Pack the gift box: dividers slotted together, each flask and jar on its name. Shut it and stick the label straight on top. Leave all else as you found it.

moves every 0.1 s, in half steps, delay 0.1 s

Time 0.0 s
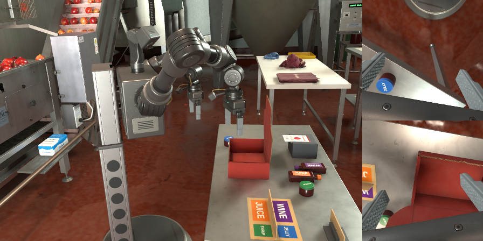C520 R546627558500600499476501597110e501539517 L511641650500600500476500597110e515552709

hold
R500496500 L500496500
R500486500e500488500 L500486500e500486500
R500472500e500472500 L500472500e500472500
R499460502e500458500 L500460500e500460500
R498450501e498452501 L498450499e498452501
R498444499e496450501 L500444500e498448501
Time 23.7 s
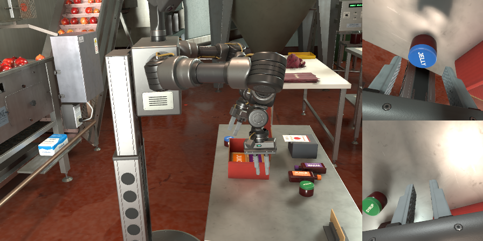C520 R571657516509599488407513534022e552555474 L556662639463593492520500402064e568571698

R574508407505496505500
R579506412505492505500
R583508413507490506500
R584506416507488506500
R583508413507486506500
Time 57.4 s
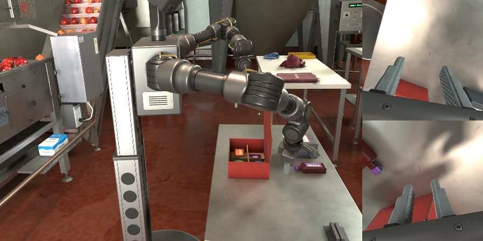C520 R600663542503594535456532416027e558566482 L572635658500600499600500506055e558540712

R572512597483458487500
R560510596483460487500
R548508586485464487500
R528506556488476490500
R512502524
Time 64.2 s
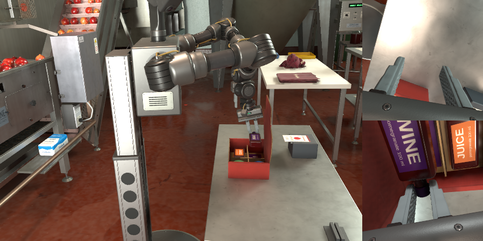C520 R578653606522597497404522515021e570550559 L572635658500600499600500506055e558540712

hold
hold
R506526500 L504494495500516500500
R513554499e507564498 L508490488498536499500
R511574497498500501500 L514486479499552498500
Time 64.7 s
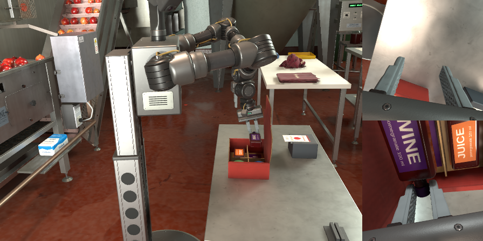C520 R578654606522597497404523515021e570551559 L572635658500600499600500503055e558540712

R507572496 L515486475499560498500
R502566499 L516486473499564498500
R498554499e498556499 L513484475497564497496
R498542501e498544499 L513484477497566497500
R498530499 L513484477497566497492
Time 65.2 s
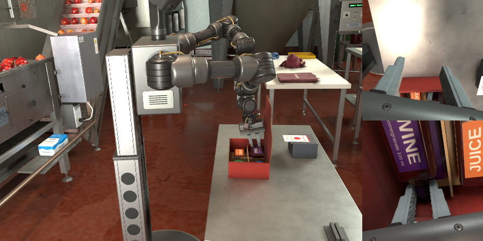C520 R580671605522598496404522515021e571567559 L576631653501600497590498456055e560538708

R500516500 L517482476497564497500
R500508500e499516496 L515484475497564497496
L515486475497564497500
R498502499500500500510 L515486475499564496496e506484479
R500500500500500500506 L515486475499564496500e504482478
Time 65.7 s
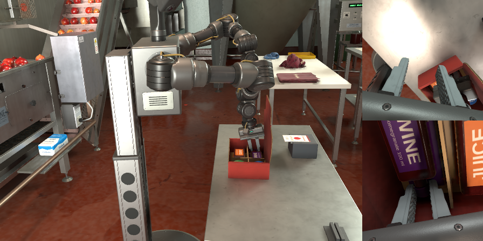C520 R580676605522598496404522515021e571573559 L580627646501600494549494413039e561535704

R498494499 L515486477497564495495e503486482
R494472500 L515488477497566495500e502486484
R487444501 L515488475497566495496
R480416503500498500500 L515488475497564495500
R476400495498492499500 L515488475497564495496
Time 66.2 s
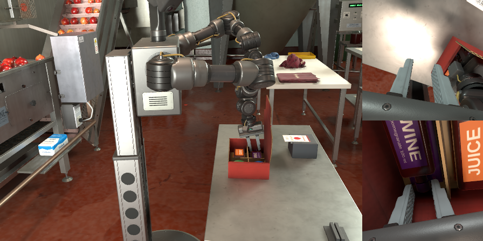C520 R579671606522598497404522515027e571569558 L583625641501600492502492400030e562532700

R476396476494468500500 L515490475498564493500
R476402454489442501500e504402457 L515490475498566493500
R480414438485422502500e504410441 L515492475498564493500
R484426431485414502500e501420430 L515492475497564495500
R487436430485412502500e500436421 L515492477495564495500
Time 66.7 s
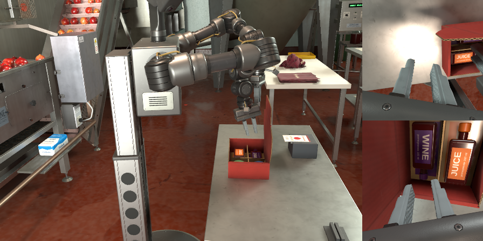C520 R573646597523597498406522474027e572546547 L587622634501599489445491417026e563529694

R489442430485412502500e494438417 L513494477496564493500
R493444429487414502500e490446412 L512494479496564493500
R495446428487414502500e486448402 L510496478496564493500
R497450424489414503500e479454396 L510496478496564493500
R499454423487412502500e476464393 L509498476496564491500
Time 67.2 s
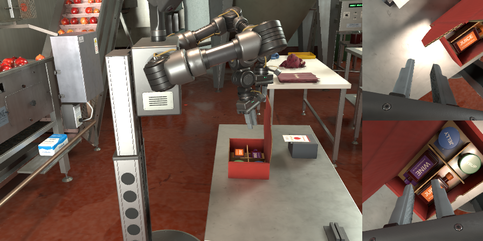C520 R571633582521598503441515420027e570535530 L590621630499599486413493452026e564528690

R503458424489414501500e472474392 L511498476496564491500
R505460424489412501500e468480391 L510502478496564493500
R507466425492412500500e462486392 L507510481498556493500
R511470426492412500500 L505516483498544493500
R514476429492414498500 L503512488497526495500
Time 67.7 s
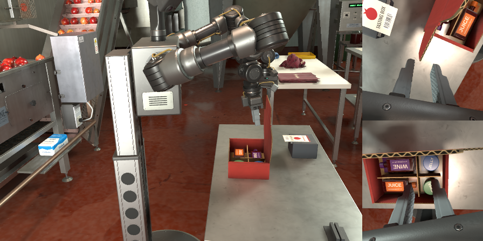C520 R571622562516598509517506402027e561528498 L592622624498599484400499506026e565527684

R517480432494412498500 L501504496498512499500
R518488437494412498500
R521492441496412499500e463510433
R522498446497414497500e467508447 L500500500
R524504451499414498500e475512457
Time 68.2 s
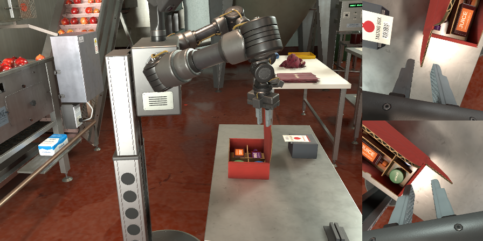C520 R574619547510599513573502432027e553530483 L593623623497599483401500515026e565527684

R524516459501422498500e486520469
R521526471501434498500e495522480
R513522483501458498500
R505510495501482498500
hold
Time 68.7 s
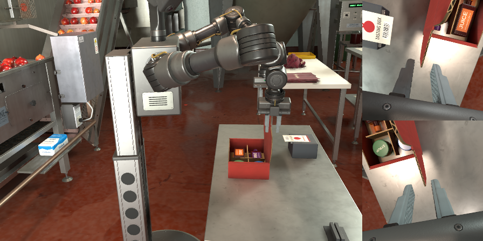C520 R579622538502599517599500484027e549534476 L593623623497599483401500515026e565527684

hold
hold
R500500500
R500504500 L500502500
R499516502 L499514498
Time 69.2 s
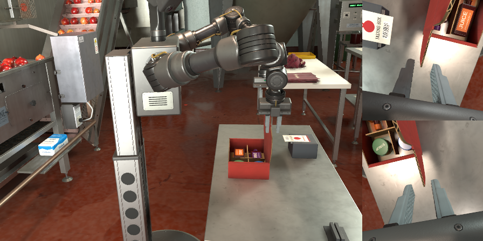C520 R579622538503599517599500485027e549534476 L593623623497599483401500515026e565527684

R501532504 L497530495
R502540507 L500538494
R502540507 L500538494
R501530504 L501530496
R499522504 L499522498
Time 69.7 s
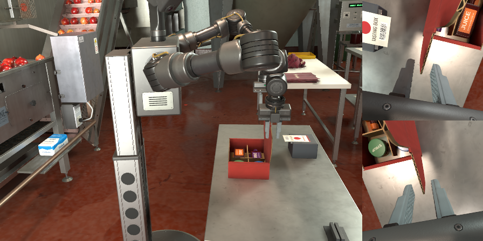C520 R580630539503599517599500485027e552539477 L592630621497599483401500515026e568533682

R499512504 L499512498
R499508502500500500473 L497508497501500498474
hold
L500502500
hold
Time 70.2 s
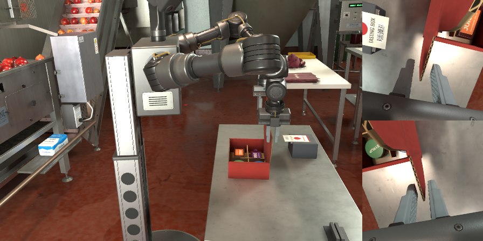C520 R580633540503599517599500485011e553541478 L592633621498599483401500515024e568534681

hold
hold
R498500501500504500500 L498500501500496500500
R491500504500522500500 L489498501500478500500e497498510
R480500505500546500500 L481500501498456499500e496498515
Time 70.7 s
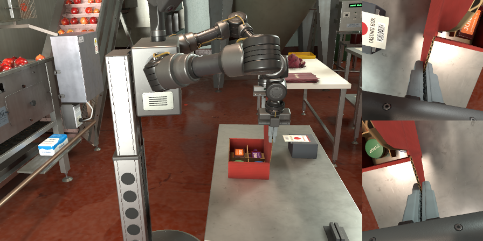C520 R580633540503599517599500484002e553541478 L592633621498599483401500514002e568534682

R474500509500564500500 L471500498498436499500
R471500515500574500500e506492510 L468500495498426499500
R472500519500578500500e515488527 L467500491500422500500
R473500521500580500500e521484535 L469498485499422502500
R476500524499580502500e528484547 L470498481499420502500
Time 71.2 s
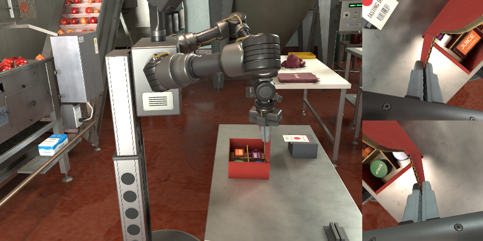C520 R573633543513598513575499434002e554539480 L585633620508598484409501459002e568534683

R480500528499580502500e533482561 L473498478500420500500
R483500531499580502500e536482571 L476500474500420500500
R487500532499580502500e534480578 L479500471500420500500
R493500533499580502500 L484500468500422500500
R496500534500580500500 L488500468500422500500
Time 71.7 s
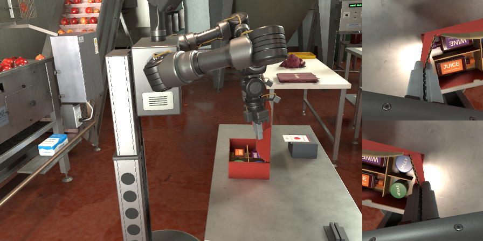C520 R570633549517598504525500403002e561536493 L580633615515598491449500414002e569534675

R501500534500580500500 L493500467500422500500
R505500533500578500500 L497500466500422500500
R508500529500572500500 L500500469500428500500
R510500524500562500514e511492549 L501500473500442500500
R506500514500538500500 L500500492500486500500
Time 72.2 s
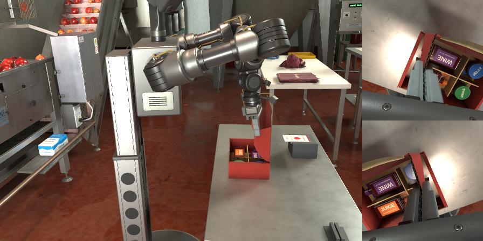C520 R571633558516598492456500410002e567533513 L578633607517598503516501401002e570536657

R500494506 L497500512500528500500e498490520
R495468505 L497500526500560500500e498488545
R493434510502504499496 L500500531500572500500e498490560
R500410529510524501500 L503500532500576500500e497496562
R511404549520546504491 L507500533500578500500
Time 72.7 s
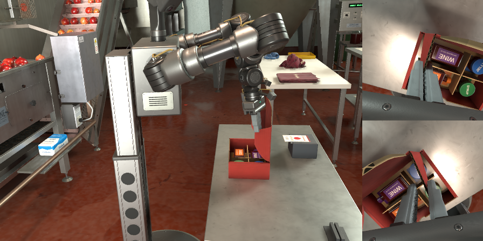C520 R571627559515598490445500416016e566528515 L578633610518598498490500401002e570534664

R526410561525562507500 L512500530502576501500
R536416564527570508495 L515500529502576501500
R547428563526572510500 L516500523502568501500
R557438562526574511500e497490510 L517500519500560500500
R571464558523574513500 L511500512500538500500
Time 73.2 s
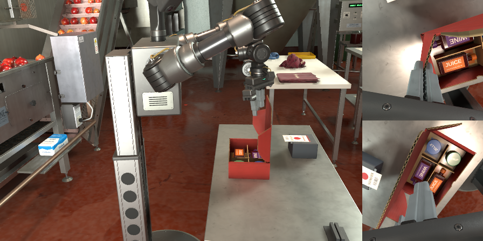C520 R577606573509600504412510453000e561518513 L581633617513598488433500426002e569535679

R577490551523572513500
R560524544521564514500
R538542536519554514500
R516536523512534510500
R506516510
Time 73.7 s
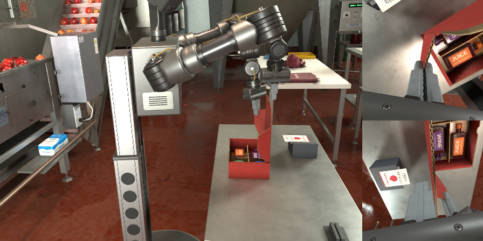C520 R592605584503598519400502509000e565525516 L583633618511598486422500438002e569535682

hold
hold
hold
R477498502
R455500504
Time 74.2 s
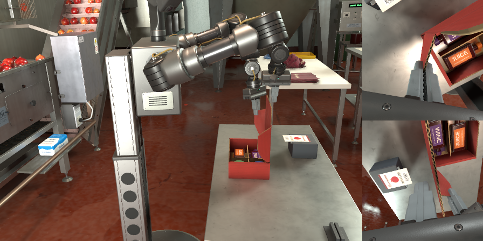C520 R593607586503598521401500515000e566528516 L583633618511598486422500438002e569535682

R440506506
R442516506e499500498
R446532506
R455546506 L502498501
R466558503
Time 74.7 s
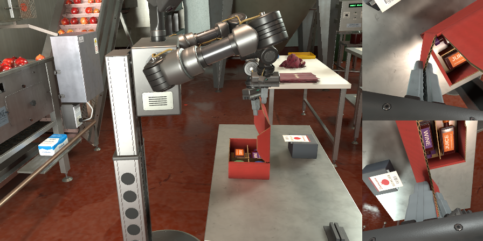C520 R581609587504598521401501515000e566528514 L582633618512598486421501438002e569535682

R479564502
R492566500
R502556499498500499500
R507514498
R507466496 L500498500500500500514
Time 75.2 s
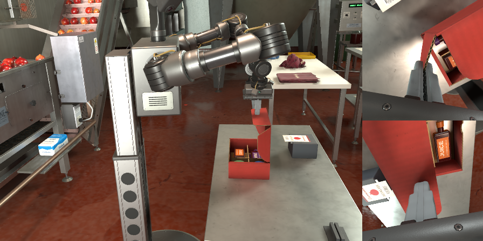C520 R576623588503598521401500515000e569537516 L583633618511598487422500438002e569535681

R508430486501498498500
R510424472502496499518e474448461 L498494501
R516448442507492498500e469468427 L495468505
R526478414509488498537 L493442509498494501507
R533500397511484497500 L500444521491474508500
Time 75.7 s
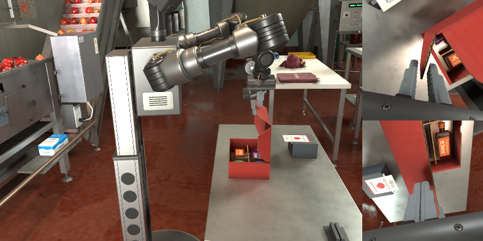C520 R579610581504597523401501511014e563529503 L582629619511598486422500438022e567531683

R536508394511484497537 L508464529485450517513e479488559
R537516400510484494500 L514490537481434522500
R537524405510484494512 L521504537481430524514
R532538409512482493500 L522514531480430526500
R524554415513482491500 L525520522482430528513
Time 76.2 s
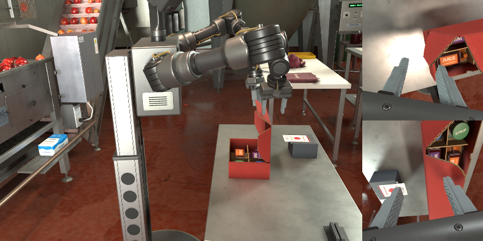C520 R586612559504595532400504499062e555536483 L585623626506598479453484413049e564532695

R509574430513482489500e463560433 L528526510484430529500
R496588447513484489500e467562447 L529532500486430527500
R485600465513486489500e469568454 L526538495487430530500
R479600478513488489500 L522542490487430530500
R477592487513490491500 L519544483487432532500
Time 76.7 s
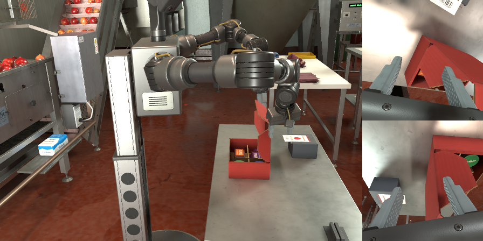C520 R588630543505590543402513486062e546550467 L591630628498594467514468406062e564544703

R479578492510492493500 L513546475487432532500
R487548496 L511546470488432534500
R494520498503498497500 L508548471488434536500e507558498
L508544473488440534500
L506538479492450529500
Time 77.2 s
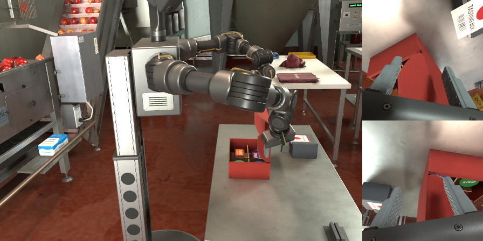C520 R584646541508587550404519481062e541562462 L595642621494589455574474438062e566562702

L504520485495468517500
L502508492498486508500
hold
hold
hold
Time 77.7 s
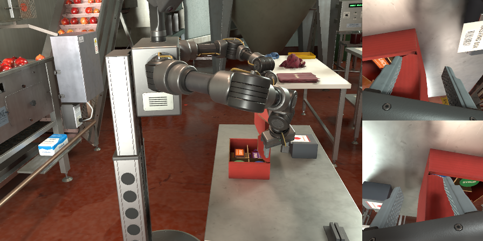C520 R584646541508586550404519481062e541562462 L595646619493587451587481455062e566566702

R487500515 L484498491
R475500530 L466498480
R467498543499500502500 L457496469500502500500
R471492544 L460492466
R480478540 L471478465
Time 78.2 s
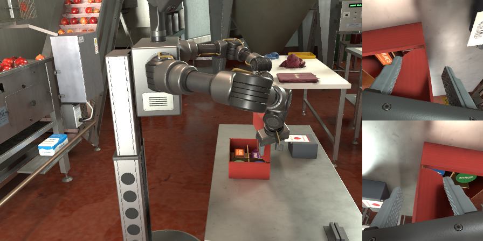C520 R579645548507587549404519481062e544562464 L589645614493587451587481454062e567567701

R490466535500500500490e517474515 L482466470500500500490
R498452522 L491452479
R499448512 L494446490
R486450504 L485450500
R470462504 L472462504
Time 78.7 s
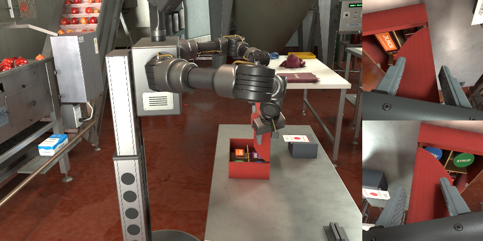C520 R577635553507587549404519481052e545556466 L585635610493587451587481454052e567561700

R457480506 L459480505
R457494506 L455496506
R470502504 L468502503
hold
hold
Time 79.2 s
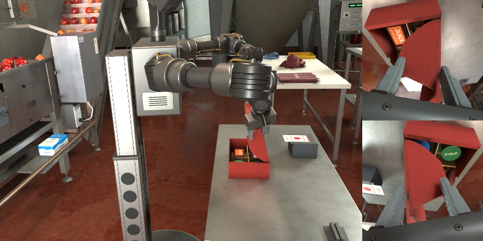C520 R569633554508587549404519482052e543555464 L578633611493587451587481454053e566560703

hold
R482512503 L483512501e500504506
R467526505 L466526503e497514510
R457536506 L457536506e495524511
R459542505 L459542507e495534509
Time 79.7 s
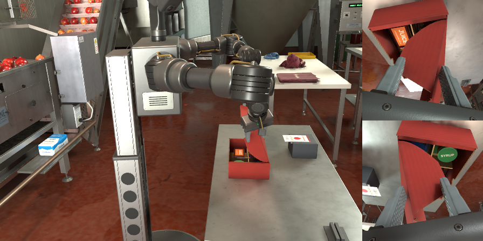C520 R566636554507587549404519481052e543556464 L574636611493587451587481454053e566561704

R465538505 L465540505e496528507
R468538503 L467544505
R480496496499500504500 L480528503
R493448494498500508512
R502416509491506516500e520422524
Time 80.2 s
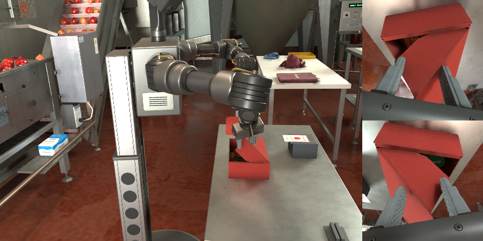C520 R559641555506587549403517481052e543562463 L567644613493587451587481454053e564568706

R501412534487512525518e546410557
R499436570484522529500e575420596
R496470596483528524500e586444620
R487500611485534517500e588470644
R482510607487536511500e576480644
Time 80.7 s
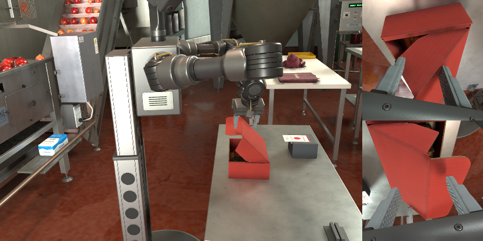C520 R559627568496592539400498496070e555545479 L567644613493587451587481454053e564568706

R479522581490530506500e555494613
R484534549496520501500 L498494499
R496542520498510499500 L506474502501504498500
R507540504 L520456504504512495505
R511528497 L549460497508530486500
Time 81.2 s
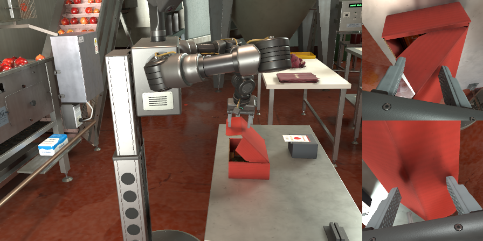C520 R556633583500594534401495514070e568545503 L568641613493587451586480452052e564567706

L572482487512548479512
L584508468513560475500
L581526450513564475506
L572540437513562477500e535486371
L567548434510560478500e527496368
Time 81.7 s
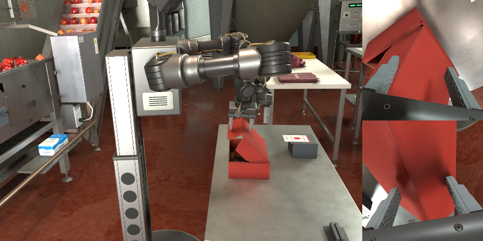C520 R557636583500594534401494515071e568549503 L584640606490592463554474420070e570558691

L560560434510560480500e520504364
L549568437511560482500
L523580440513558485500
L499586446514554487500
L480586459512542493500
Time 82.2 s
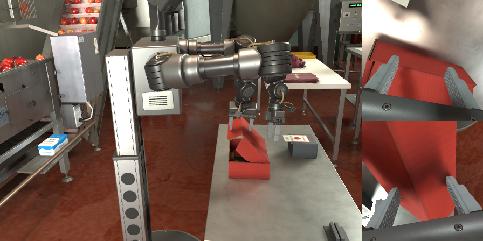C520 R557636583500594534401494515070e568548503 L595656591488597477505478403070e574560658

L477574473509528496500
L483548487505514497500
hold
hold
hold
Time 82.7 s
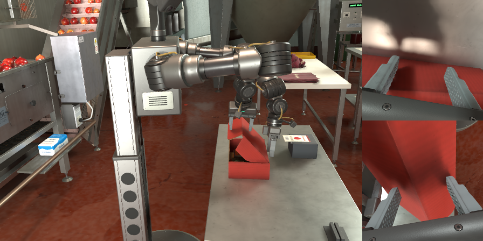C520 R557636583500594534401494515070e568548503 L591668586488598485487483402070e571568643

hold
R510512501 L496500499
R519524499 L492500500499498502500
R523534498
R521536498
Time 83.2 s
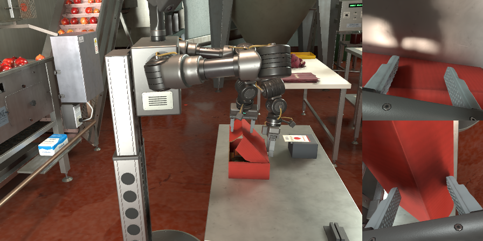C520 R559639582499594534401494514071e568552502 L590668586487598484488483402070e572568644

R508538500499500496500
R496540501500500492500
R487540502497500480500
R485540502496502472500
R485540502495502467500
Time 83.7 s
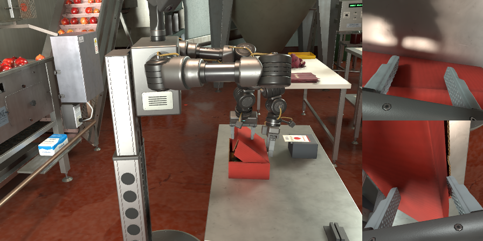C520 R559648582510594533401505515072e570559506 L590668586487598484488483402070e572568644

R487540502496500470500e518528561
R489540501496500472500
R491536502497500474508 L500500500
R491524504498500491500
R487514502502498509520 L502496501
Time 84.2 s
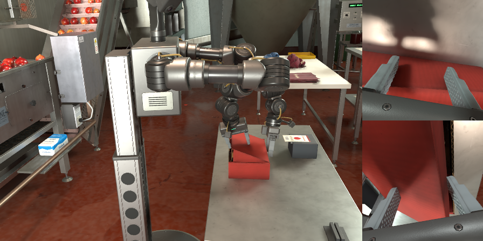C520 R556655583530590530405527515076e573564519 L590668586487598484488483402070e572568644

R485506502502500521500 L506472500
R479508500503500526504 L510446501497498497500
R477512502503500526500 L517444513488488490500
R480516503503500526500 L522462533480476482500
R487516502502500521500 L525476543473470478500
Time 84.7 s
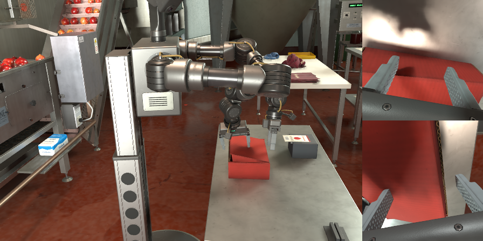C520 R553657583516593532402511515097e572567513 L593660588492598479492479403070e573563649

R493516504503500518500 L525480543469468479490
R493516502 L523482538468468481500
R496514501 L521484535468468481481e484524614
L520488533466470480500e479532604
L519492535466472480489
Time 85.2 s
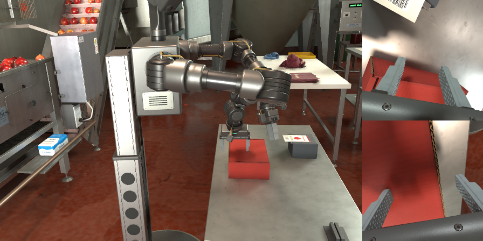C520 R552660583507594534401502515096e570571507 L599655598519587454512452413051e572567683

L517498536464474479500
R498502499 L519494535464474481490
L515500533464474481500
L514502531462476481495
L513508529462478481500
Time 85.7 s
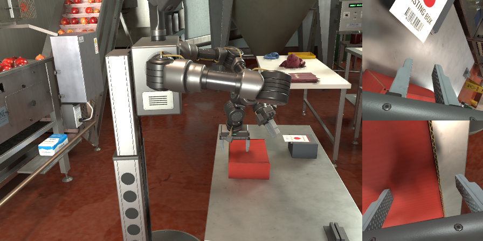C520 R552661583507594534401502515096e570572507 L603654605541568440520429433026e565578702

L513510529462480481500
L511510528462480481500e443584540
L509512527460482480500e444584528
L507514525460484478500
L506514523460486478500
